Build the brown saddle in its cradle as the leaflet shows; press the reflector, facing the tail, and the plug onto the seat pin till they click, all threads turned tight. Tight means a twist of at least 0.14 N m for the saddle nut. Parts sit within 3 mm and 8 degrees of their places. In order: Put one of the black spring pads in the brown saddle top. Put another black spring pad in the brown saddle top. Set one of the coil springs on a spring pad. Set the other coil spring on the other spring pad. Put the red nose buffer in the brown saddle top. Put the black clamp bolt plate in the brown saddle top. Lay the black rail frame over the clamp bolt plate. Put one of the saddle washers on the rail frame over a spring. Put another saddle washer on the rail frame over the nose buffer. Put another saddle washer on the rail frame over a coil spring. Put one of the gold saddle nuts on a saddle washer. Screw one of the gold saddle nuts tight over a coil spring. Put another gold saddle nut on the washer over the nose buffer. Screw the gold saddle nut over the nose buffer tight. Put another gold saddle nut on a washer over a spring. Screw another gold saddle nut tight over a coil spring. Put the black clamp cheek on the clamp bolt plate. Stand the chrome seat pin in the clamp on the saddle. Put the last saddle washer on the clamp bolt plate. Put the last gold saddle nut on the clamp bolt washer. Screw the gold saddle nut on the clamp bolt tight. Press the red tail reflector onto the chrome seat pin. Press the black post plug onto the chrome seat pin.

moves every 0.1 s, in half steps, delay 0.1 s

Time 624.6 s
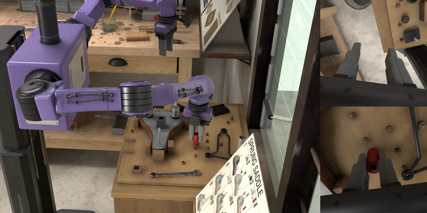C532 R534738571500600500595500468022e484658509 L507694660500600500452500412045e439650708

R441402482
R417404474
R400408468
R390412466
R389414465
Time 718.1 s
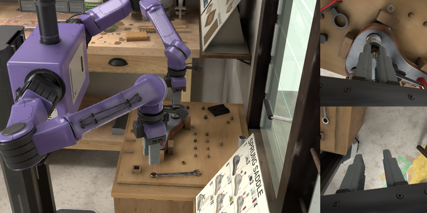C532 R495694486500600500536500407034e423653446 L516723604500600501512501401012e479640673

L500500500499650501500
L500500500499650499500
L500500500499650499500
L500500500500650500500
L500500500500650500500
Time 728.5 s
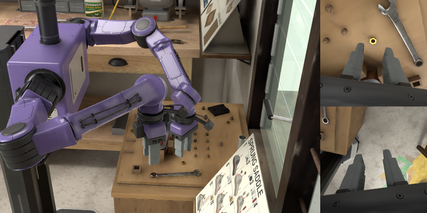C532 R495694486500600500536500407034e423653446 L521735545500600500437500423034e488655618

L501520499500500500494
L503540500500498500491
L503554500
L503556500
L501546501
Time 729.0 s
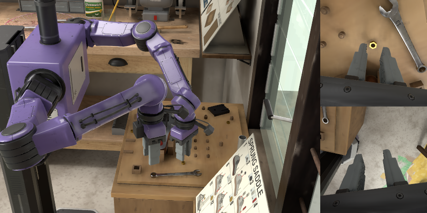C532 R495694486500600500536500407034e423653446 L522740545500600500437500422025e488658618

L501534501
L501522501
L501514501
L500508500
hold
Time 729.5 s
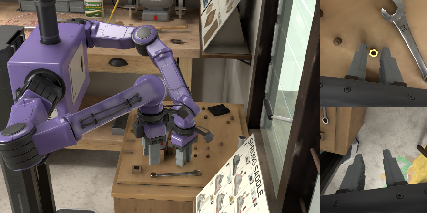C532 R495694486500600500536500407034e423653446 L522746545500600500437500422025e489662617

hold
L500500500500500500483
hold
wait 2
L500500500500500500496
hold
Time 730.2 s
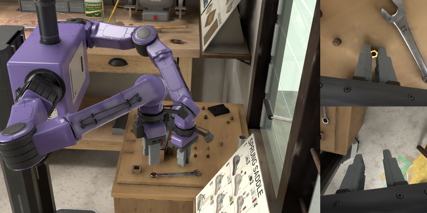C532 R495694486500600500536500407034e423653446 L522746545500600500437500422013e489662616

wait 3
L497476503
L493450504
L480418514
L464398526
L450388537500502500500
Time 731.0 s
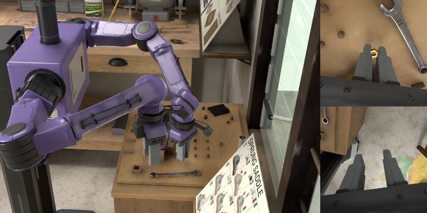C532 R495694486500600500536500407034e423653446 L520739546500600500437500422013e489658618

L438384545e491404569
L428390552
L421398556501502501500
L422420555
L431440549
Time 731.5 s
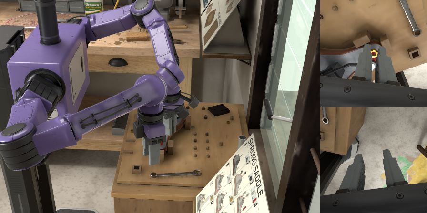C532 R495694486500600500536500407034e423653446 L508718555501600499436500423013e488641632

L453464534
L474482519
hold
hold
hold
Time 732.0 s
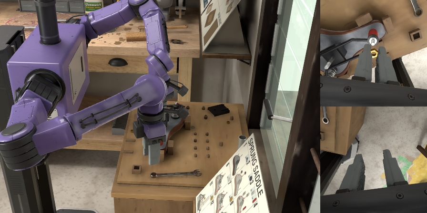C532 R495694486500600500536500407034e423653446 L501712560500600500436500423013e485635640

hold
L501514501
L503530503500502500500
L504538502
L503538500
L501530501
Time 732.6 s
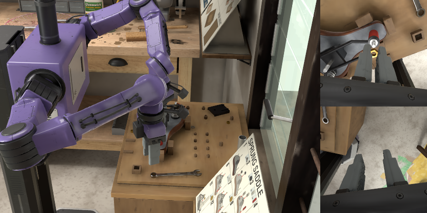C532 R495694486500600500536500407034e423653446 L501715561500600500436500423013e486636640

L499526501
L499522501
L500520500
L500516500
L500512500
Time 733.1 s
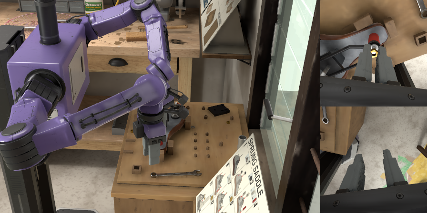C532 R495694486500600500536500407034e423653446 L501720561500600500435500424013e487639639

hold
hold
hold
hold
L500500500500524500500
L500500500500552500500
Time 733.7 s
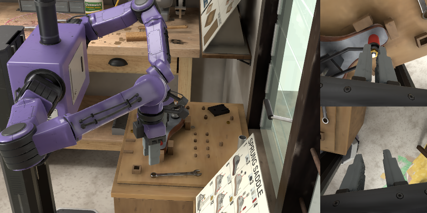C532 R495694486500600500536500407034e423653446 L501722561500600500436500424013e488640639

L500502500500590500500
L500502500500622500500
L500502500500642500500
L499502499500654500500
L499502499500658500500
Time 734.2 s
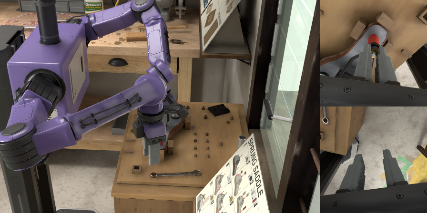C532 R495694486500600500536500407034e423653446 L501722561500600500404500471013e488640639

L499502499500658500500
L499502499499658501500
L497502500499658501500
L497502500499660501500
L497502500500660500500
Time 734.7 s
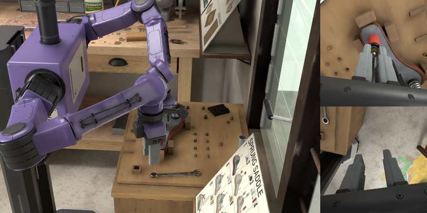C532 R495694486500600500536500407034e423653446 L501722561500600500428500569013e488640639

L497502500500660500500
L497502500500656500500
L497502500500636500500
L499502501500608500500
L499502501500570500500
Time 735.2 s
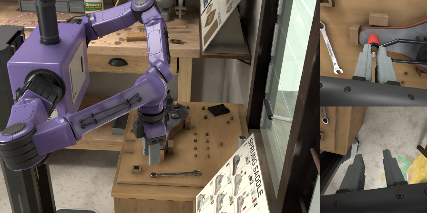C532 R495694486500600500536500407034e423653446 L501722560500600500524500597013e488640639

hold
hold
hold
hold
hold
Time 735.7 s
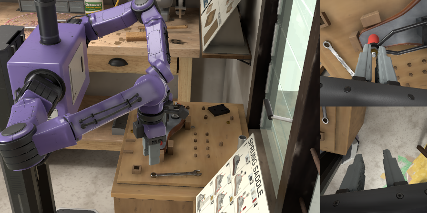C532 R495694486500600500536500407034e423653446 L501722560500600500553500585013e488640639

L499502501501500501510
L499502501501500501508
hold
L500498500500498500500
L500498500500494500500
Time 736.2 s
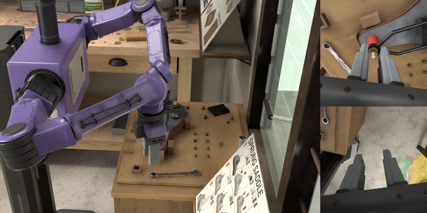C532 R495694486500600500536500407034e423653446 L501722561500600500553500585021e488640639

L500498500500474500500e497492497
L500500500500448500500
L500500500500410500500
L501500499500376500500
L503500500500354500500
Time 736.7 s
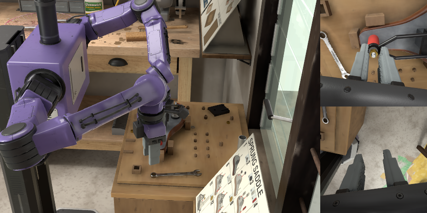C532 R495694486500600500536500407034e423653446 L501722560500600500525500597021e487639638

L503500500500344500500
L501500501500340500500
L500500500500338500500
L500500500500338500500
L500498500500338500500
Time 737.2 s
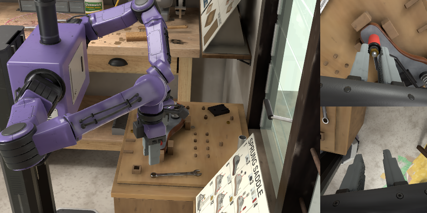C532 R495694486500600500536500407034e423653446 L501722560500600500428500570021e488640639

L500498500500338500500e499496499
L499498501500338500500
L499500501501338499500
L499500501501338499500
L501500501500336500500
